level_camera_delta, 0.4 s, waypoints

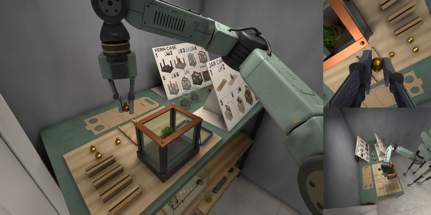R -107 233 387, 0 100 0, -98 0 -18, 17. Base. Camera 444, -1 53 85, 100 1 0

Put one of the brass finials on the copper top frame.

R521491488500404500483 B500500500
